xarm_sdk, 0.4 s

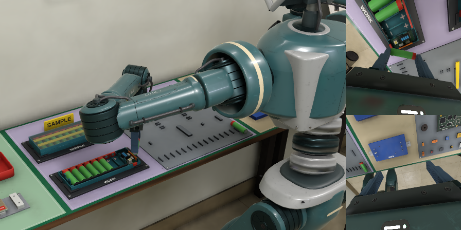R 313 -322 221, -1 -1 -100, -1 -100 1, 110. L 325 302 65, 0 -1 -100, 78 -62 0, 63. Base. Camera -739 1025 934, 67 -54 -52, -60 -80 5
right.set_servo_cartesian([313.1, -321.6, 220.6, 179.5, 0.4, -0.6])
right.set_gripper_position(850)
left.set_servo_cartesian([325.3, 302.1, 65.3, 179.9, 0.5, 51.5])
left.set_gripper_position(485)
base.move(0.0, 0.0, 0.0)

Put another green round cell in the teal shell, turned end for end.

left.set_servo_cartesian([334.3, 369.8, 54.6, 180.1, 0.3, 86.7])
left.set_gripper_position(408)
base.move(-0.1, 0.1, 0.0)
